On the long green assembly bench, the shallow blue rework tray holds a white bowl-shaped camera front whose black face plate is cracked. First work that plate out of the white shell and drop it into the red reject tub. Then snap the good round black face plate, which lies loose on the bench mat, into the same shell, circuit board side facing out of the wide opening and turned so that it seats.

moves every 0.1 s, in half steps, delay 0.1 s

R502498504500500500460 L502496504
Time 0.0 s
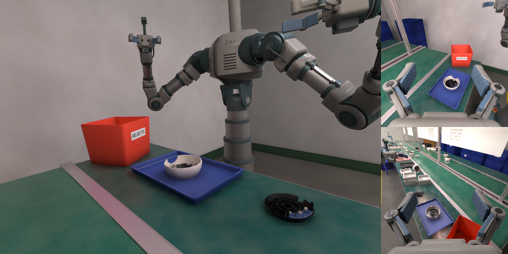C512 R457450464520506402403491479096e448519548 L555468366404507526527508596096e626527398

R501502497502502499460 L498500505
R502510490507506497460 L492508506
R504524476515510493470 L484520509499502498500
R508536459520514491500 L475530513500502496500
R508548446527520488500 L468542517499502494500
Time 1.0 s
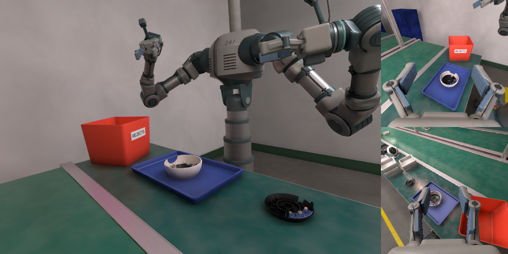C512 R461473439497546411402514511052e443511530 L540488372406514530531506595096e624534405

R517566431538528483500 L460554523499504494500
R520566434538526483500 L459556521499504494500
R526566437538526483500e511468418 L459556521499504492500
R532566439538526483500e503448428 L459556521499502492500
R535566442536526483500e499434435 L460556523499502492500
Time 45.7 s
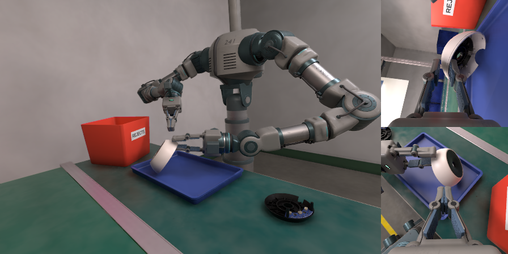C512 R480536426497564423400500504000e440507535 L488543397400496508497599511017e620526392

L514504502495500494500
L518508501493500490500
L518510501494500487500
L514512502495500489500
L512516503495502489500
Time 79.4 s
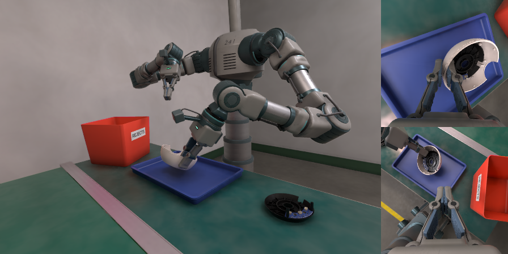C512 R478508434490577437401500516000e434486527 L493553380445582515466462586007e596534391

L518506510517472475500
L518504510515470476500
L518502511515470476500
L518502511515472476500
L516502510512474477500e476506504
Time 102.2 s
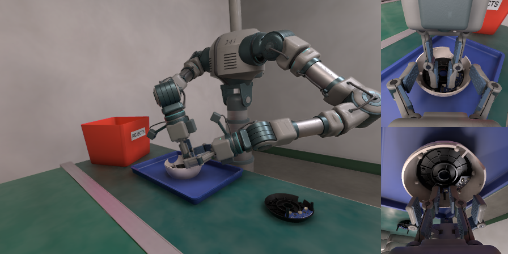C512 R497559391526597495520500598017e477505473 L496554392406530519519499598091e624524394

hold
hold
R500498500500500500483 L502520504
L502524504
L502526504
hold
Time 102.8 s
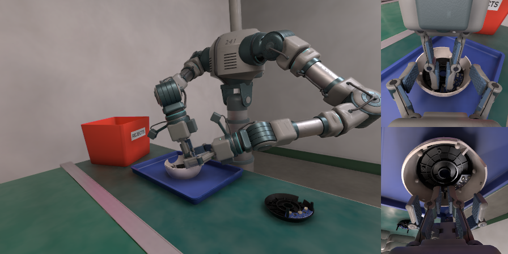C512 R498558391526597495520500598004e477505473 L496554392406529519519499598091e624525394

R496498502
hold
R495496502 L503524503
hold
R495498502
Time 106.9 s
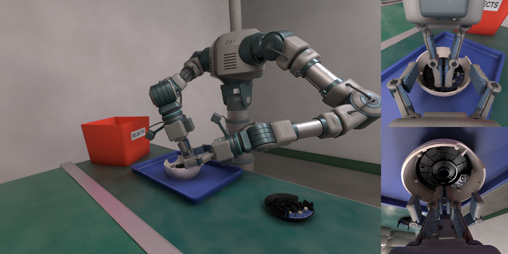C512 R497558391531595495519499598004e477505474 L495554392406528519519500598090e624526395

R493480503 L510532502
R493480510 L509532500
R495480513 L510532498
R495480513501498497500 L509532496
R494480511
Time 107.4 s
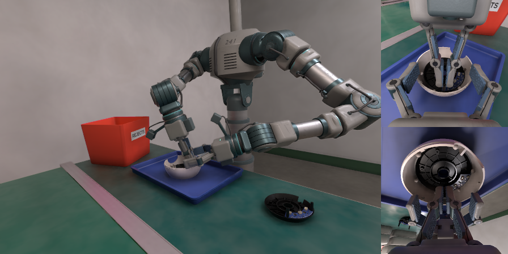C512 R497558392530595493520501598004e474507476 L495554391406528519519499598091e624526395

R493480508 L510532498
R492478501 L511532500
R489478496 L510532502
R488478492 L511532506
R488478488
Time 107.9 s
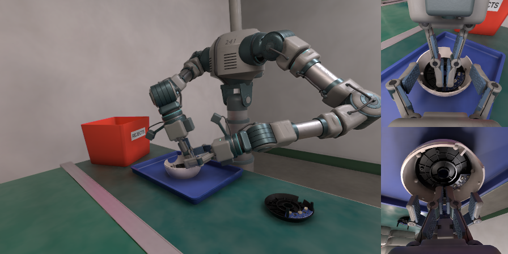C512 R497558391531595495519499598004e476505474 L496554391406528518519500598090e624526395

R487478486 L510532508
hold
hold
hold
R493484494 L510530508
R497490497 L510530507
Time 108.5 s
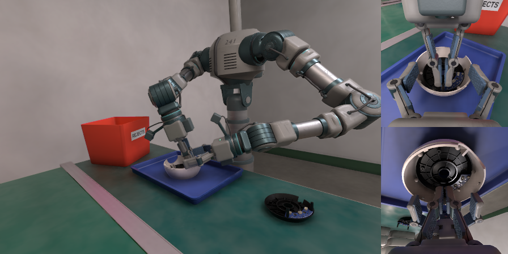C512 R497558391531595496519498598004e477504473 L495554391406528518519500598090e624526395

R500496500496502502500 L509528505
R501500502 L506528504
R502502504
hold
hold
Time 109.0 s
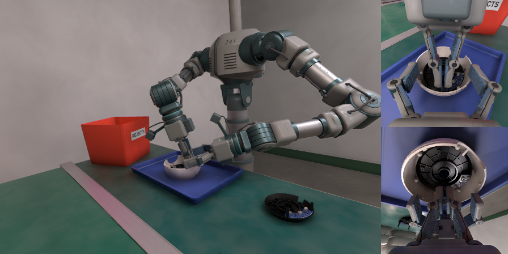C512 R497558391530595493520501598004e476505474 L495554391406529518519500598090e624525395

R496496506 L508532503
R493492510 L509536500
R492490512 L511536500
R491486513502500499500
R492482512 L511536500
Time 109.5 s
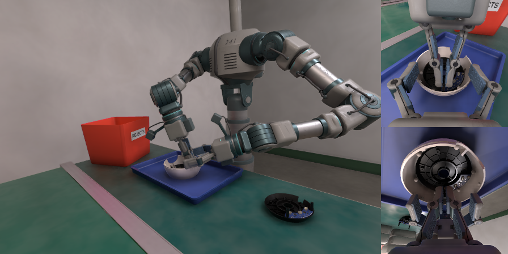C512 R497558391530595492520501598004e475506476 L495554391406528519519500598090e624526395

R493480510504498498500
R494478507
R494476507501498497500 L509536500
R496474506
hold
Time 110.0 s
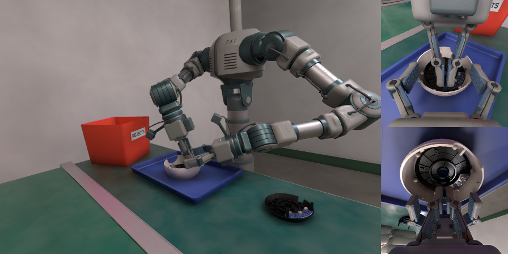C512 R497558392531595493520501598004e474506476 L495554391406528518519499598091e624526395

L510536502
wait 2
R494476501 L509536505
R494476496
R492476493 L510536507
R491476489 L510536508
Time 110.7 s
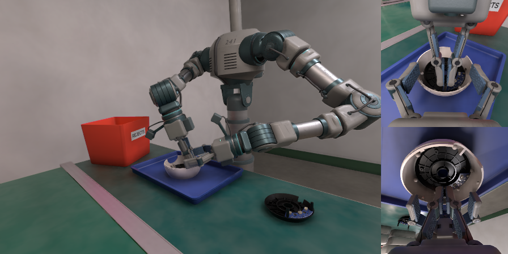C512 R497557392531595495519499598004e475505474 L495554391406528518519500598091e624526395

R489476485 L511536510
R491476484 L512538512
hold
hold
R495482494 L510536508
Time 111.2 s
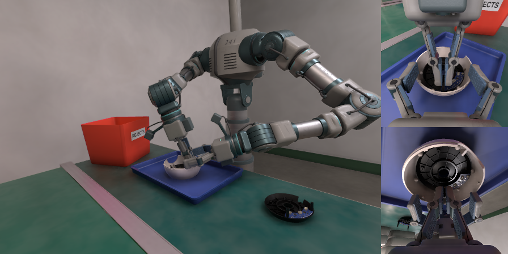C512 R496557391531595496518498598004e477504473 L495554391406528518519500598091e624526395

R497488497 L510534507
R498494501
R500500504 L509534505
R498502505 L510534502
R494502507
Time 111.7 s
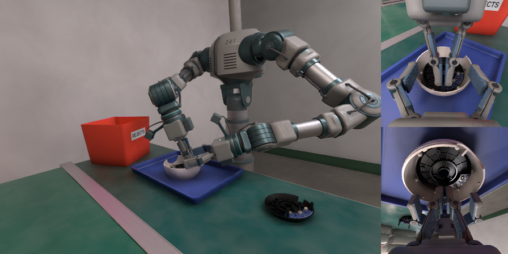C512 R497558391531595493520501598004e475505475 L495554391406528518519500598091e624526395

R490502507 L512534501
R486502508 L513534500
hold
hold
R490500507 L511530504
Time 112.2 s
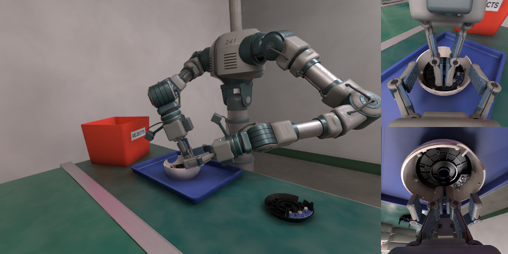C512 R497558391533594492519501598004e475506475 L496554391406528518519500598090e624526395

R494500505 L509526505
R496500502 L507520506
R498500501 L505514506
R498498501 L505512506
hold
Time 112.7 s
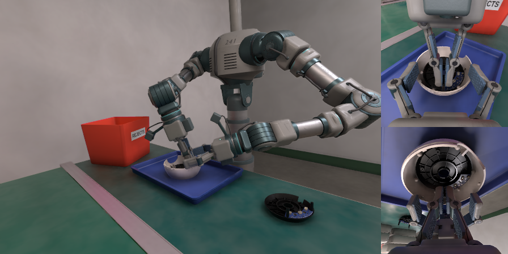C512 R497558391532595494519500598004e475505474 L495554391406529518519500598090e624525394

hold
R498498501500500500524 L505510506
L505504506
R497492503 L504496505
R494488505499496503500 L500488504
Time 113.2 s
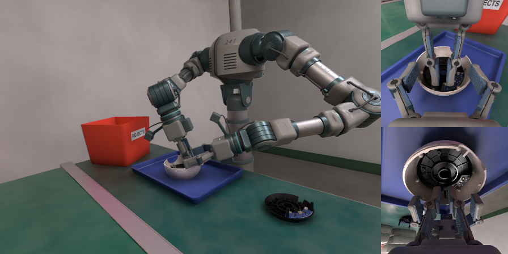C512 R496558391532594494519500598029e475505474 L496554391407531518519500598090e625523393

R492486506498488505500 L494486505499496498500
R492488506497478508500 L488484503499494498500e491496489
R492490506496468511500 L488488503500494500500e489504496
R492494506497462512500 L490494502500494500500e491510504
R494496505496460515500 L493496503
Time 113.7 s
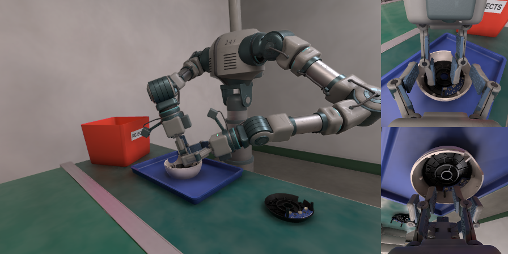C512 R494555391526596497500503600030e475502473 L494551391406531515516500599090e623523392

R494494505496458515500
R494494505496458515500
R494496505496458515500
R494496505496458515500
R494496505495460513500
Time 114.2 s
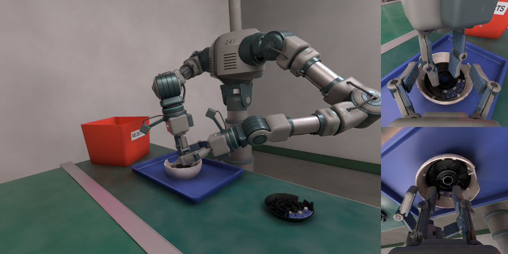C512 R492555391512599502461503592030e476498471 L493551391406532514515500599090e623524392

R494494505495460513500
R492496506495464513500
R494496505496472511500
R497496503498482505500
R501496502499492503500
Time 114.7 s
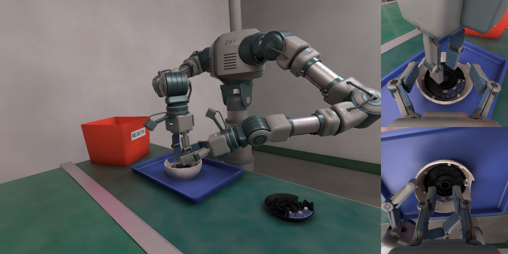C512 R490554392501600500434500575030e474496471 L493551391406532514515500599090e623524392

hold
R502498504500500500500
hold
R500498504500500500520 L502496504498500501506
hold
hold
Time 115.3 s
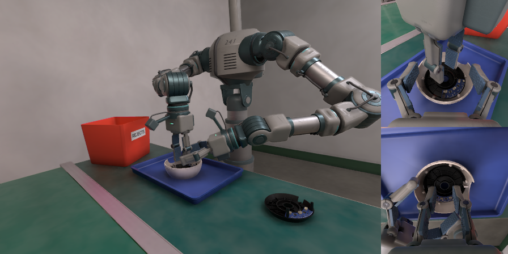C512 R490554392500600500432500573035e474496471 L493551391406531514515500599093e623524392

R501496502
hold
R502502504 L496500506
R502512504 L495504509
R500522504e514518498 L497508508
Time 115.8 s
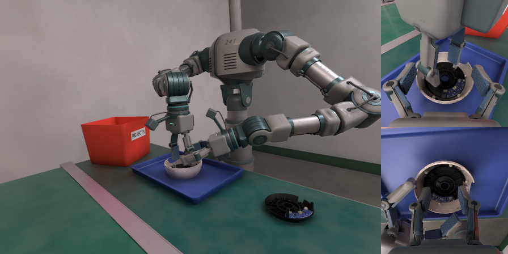C512 R490555392500600500432500573050e475497471 L493552392406531514515500599096e623525393

R502526504 L498512505
R502526504 L498514505
R502522504 L500514504
R502514505 L500518504
R503506507 L500520504
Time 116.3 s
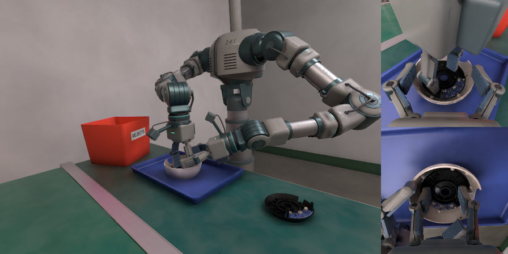C512 R490562392500600500432500573050e477500471 L492554392406530514514500599096e622525392

R503502507 L500520504
R503502507
hold
hold
R502502504502500499490
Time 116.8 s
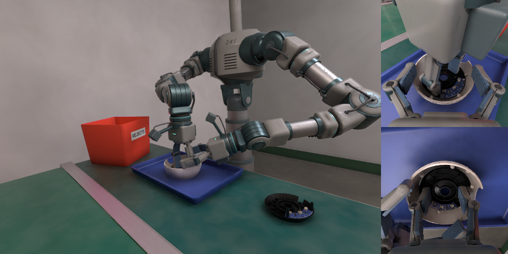C512 R491562393500600499433500574050e476501472 L492554392405530514514500599096e622525392

R502502504502500499490
R502502504502498499490
R500502504502498499490
R500502504502498499490
R502502504500498500490 L500522504
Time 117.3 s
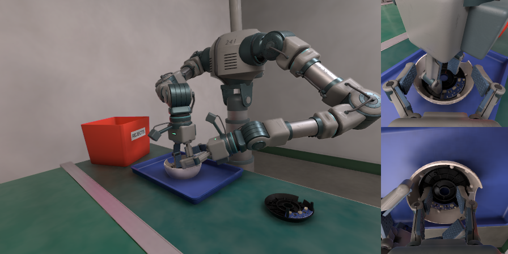C512 R491562393500600500433500574044e476501472 L492554392405530514514500599096e622525392

R502502504500498500490
R502500504502498499490 L500524504
R504498505 L500526504
R504494505 L499526503
R505488506 L499528503
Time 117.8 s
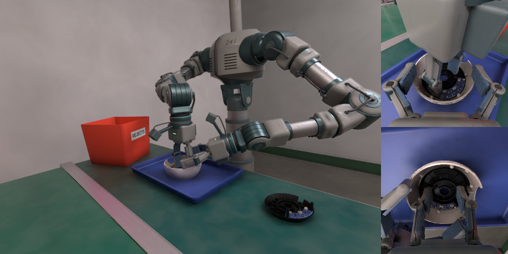C512 R491562393499600499433500574044e476501472 L492554392405529514514500599096e622525392

R505484506 L499530503
R505480506
R508476507
R508472507
R508470507 L498530501
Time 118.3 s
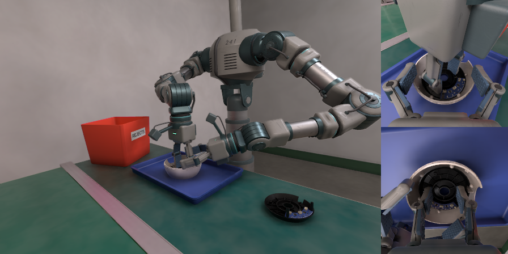C512 R491562393499600500433500574044e475501472 L492554392405529514515500599096e622525392

R508468507
R509468505
hold
hold
R508474503 L500528500
R505482502 L500524500
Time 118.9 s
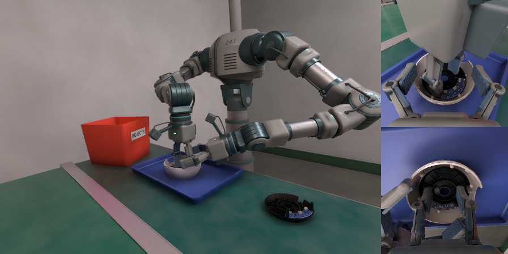C512 R491562394499600500433499574043e475501472 L492554392405529514515500599096e622525392

R505490502499500498500 L503522501
R504498500499502498500 L503520501
R504504500499504498500 L503518501
R504512498499506498500 L503516501
R504518498
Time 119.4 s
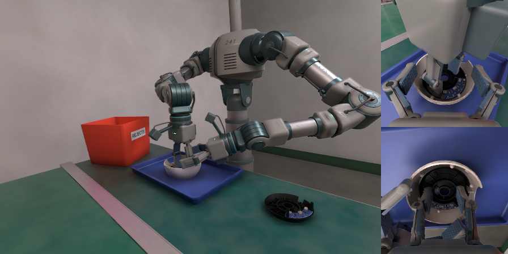C512 R491562394499600500433499574044e476501472 L492554393406530514515500599096e621525392

R504524498 L503514501
R504530498
R504532498
R503532501
R504532500501502497500 L502514499
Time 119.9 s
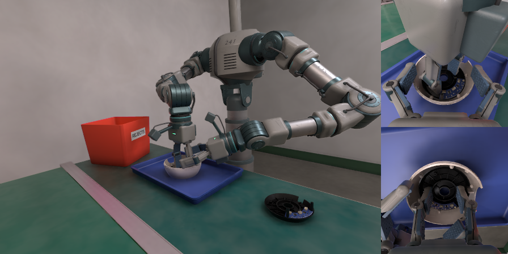C512 R491562393499600499434500575044e477501471 L492554393406530514514500599096e621525392

hold
hold
R503534501 L502512499
R503538501 L502510499
hold
hold
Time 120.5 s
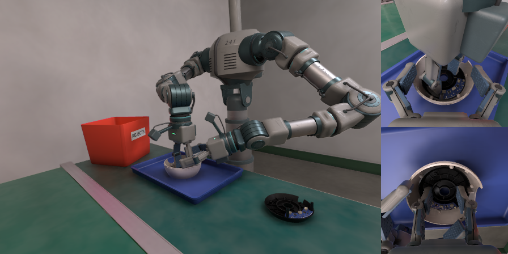C512 R491562393499600499434500575044e477501471 L492554393406530514514500599096e621525392

R503530501 L502514499
R502520499 L502516499
R502512499 L502520499
R502504499 L502524499
R502494499 L502526499
R502486499 L502528499
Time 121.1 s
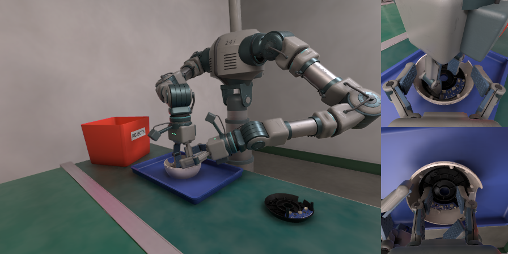C512 R491562393500600500434500575044e476501471 L492554393405529514514500599096e622525392

R502478499
R502472499 L503530501
R502470499
hold
hold
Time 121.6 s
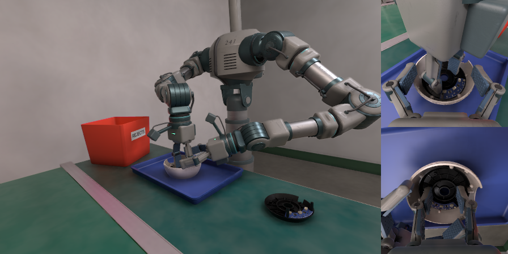C512 R491562393500600500435500576044e476500472 L492554392405529514515500599096e622525392

R503482501 L503526503
R501490502 L503524503
R501492502
hold
hold
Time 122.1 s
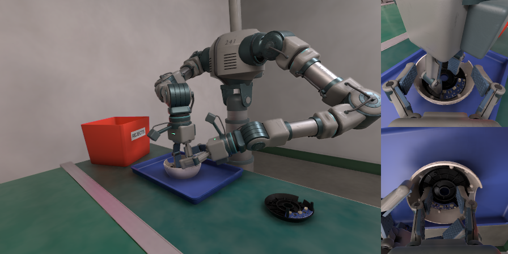C512 R491562393500600500435500576044e476500472 L492554392405529514515500599096e621525392

R501500502 L503520501
R501506502 L503518503
R501508502
hold
hold
R498512505 L503516501
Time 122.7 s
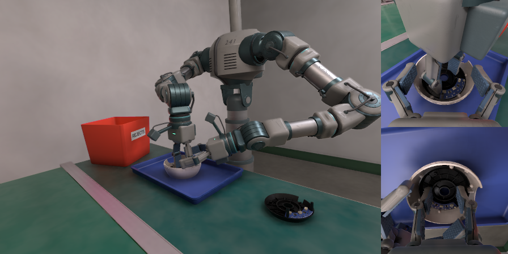C512 R491562393500600500435500576044e476500471 L492554392406530514515500599096e621525392

R497514508 L503514501
hold
R497516508
L504514500
hold
hold
R497518508
R497520508
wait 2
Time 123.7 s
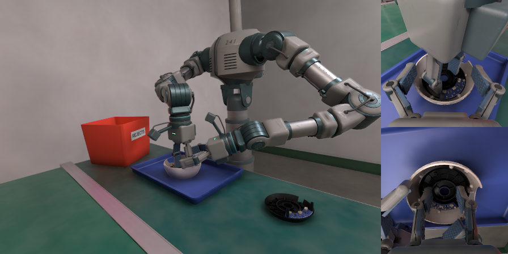C512 R491562393500600499435500576044e476501472 L492554392406530514515500599096e621525392

R496524506
R496526506
hold
hold
R496530506
R496532506
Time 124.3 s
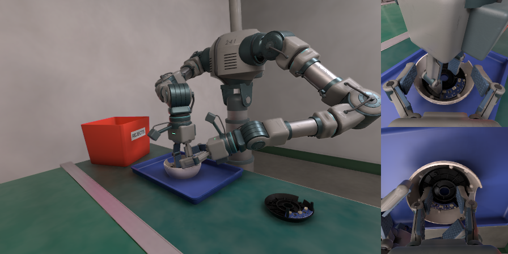C512 R491562393500600499435501576044e476501472 L492554392406530514515500599096e621525392

hold
hold
R495532509502502499500
R495532509502504499500
R495532509504506498500
R493532510504508500500
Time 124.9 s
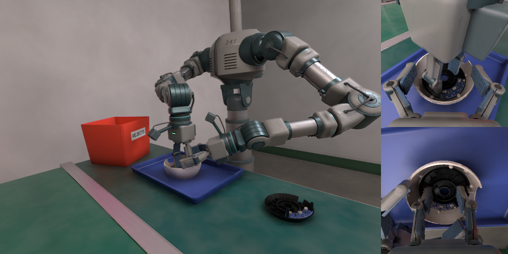C512 R491562393500600498435501576044e475501472 L492554392406530514514500599096e621525392

hold
hold
R493536510 L504512498
R493538510 L504510498
R493538510
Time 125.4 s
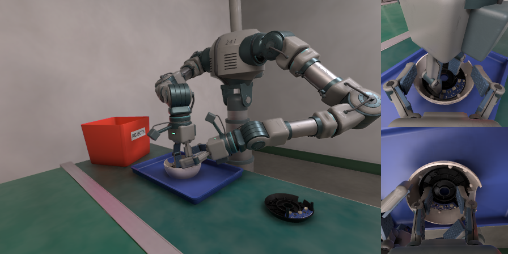C512 R491562393500600499437501577044e476501472 L492554392406530514515500599096e621525392

hold
hold
R495528509 L503510501
R498516505 L501510502
R500508504
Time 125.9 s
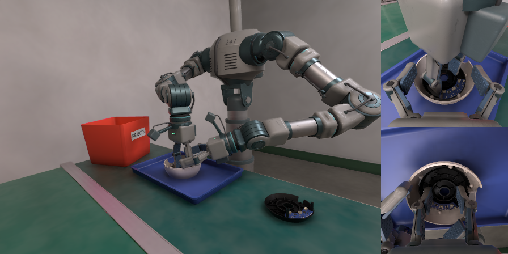C512 R491562393500600499437500577044e476501472 L492554392406530514514500599096e621525392

R502500504502500499500 L501508502
L502506504
hold
hold
R502500504502500499510
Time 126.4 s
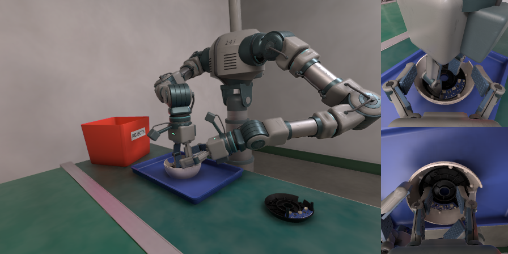C512 R491562393500600499437500577044e475501472 L492554392406531514515500599096e622525393

R501500502502500499506
hold
hold
R502496504
R499490503 L501502502
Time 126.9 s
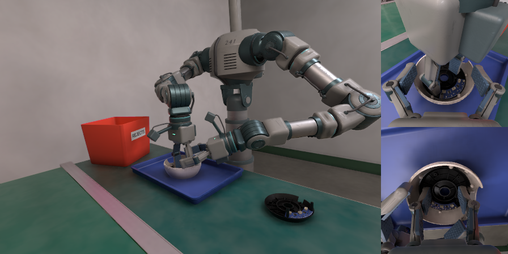C512 R491562393500600500437500577050e476501472 L492554392406530514515500599096e622525393

R498482501 L501496502
R497470499 L501490502
R498466501 L502486504
R499478503
R500490504 L500494504
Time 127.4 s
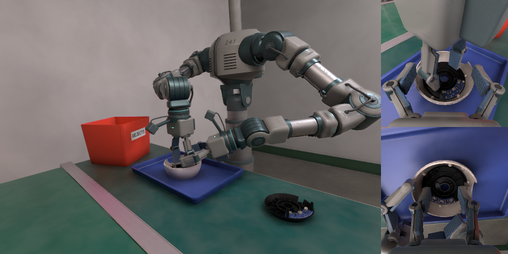C512 R490556393500600500437500577050e474498471 L492552392406531514515500599096e622525393

hold
hold
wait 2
R502500504
R502500505
hold
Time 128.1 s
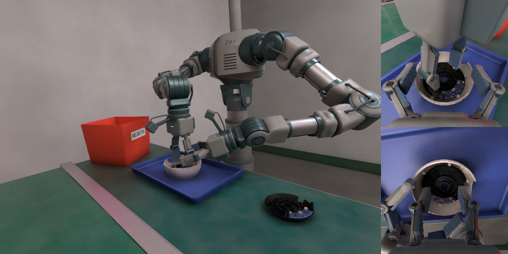C512 R490557393500600500437500577050e474498472 L492552392406531514515500599096e622525393

hold
hold
R503492503500502500467 L503496503500502500494
R508488503499506498500 L508496503500504500500
R511486504500516496500 L512496501500506500500
R511488504501528493500 L512496503500508500500e503468472
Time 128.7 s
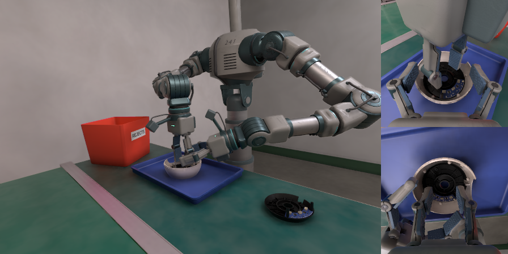C512 R491555393501600500440501580027e474498472 L493552392406531516517500599090e623522390

R510492502502538490500 L512494501500508500500e502476479
R507498501503544488500 L508494503500506500500
R507500501504546485500
R507498501504546485500
R507498501503548488500
